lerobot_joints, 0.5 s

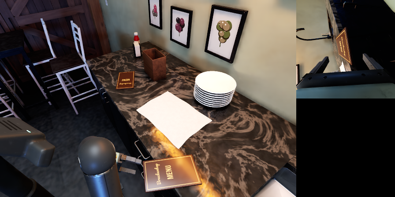R joints -60 20 31 131 -54 96 71, 225 245 38, 75 -57 -35, -27 22 -94, 110. Torso joints 404. Base. Camera 124 -140 801, 35 67 -65, 85 -52 -7
{"j1.pos": -59.8, "j2.pos": 20.2, "j3.pos": 30.5, "j4.pos": 130.9, "j5.pos": -54.2, "j6.pos": 96.0, "j7.pos": 71.1, "grip.pos": 100, "t1.pos": 403.9, "forward.pos": 0.0, "left.pos": 0.0, "turn_left.pos": 0.0}

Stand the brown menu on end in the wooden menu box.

{"j1.pos": -60.5, "j2.pos": 21.7, "j3.pos": 30.3, "j4.pos": 131.5, "j5.pos": -55.3, "j6.pos": 96.5, "j7.pos": 72.1, "grip.pos": 64, "t1.pos": 403.8, "forward.pos": 0.0, "left.pos": 0.0, "turn_left.pos": 0.0}
